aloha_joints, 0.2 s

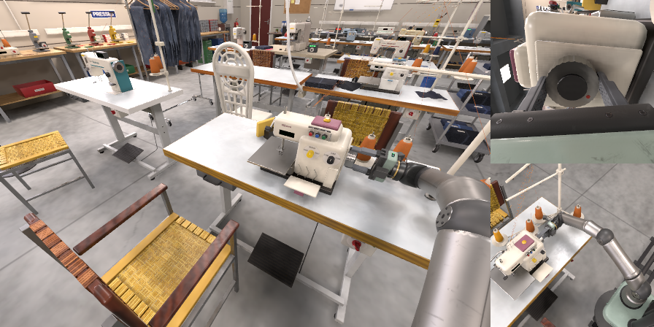R joints 6 55 3 63 86 93 142, 704 171 885, -1 100 0, 17 0 -99, 71. Torso joints 280. Base. Camera 6 196 1305, 67 42 -61, 53 -85 0
[0.101, 0.957, 0.046, 1.098, 1.499, 1.632, 2.485, 0.64, 0.280, 0.000, 0.000, 0.000]

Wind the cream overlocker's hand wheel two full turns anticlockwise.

[0.103, 0.958, 0.049, 1.098, 1.497, 1.630, 2.417, 0.55, 0.280, 0.000, 0.000, 0.000]
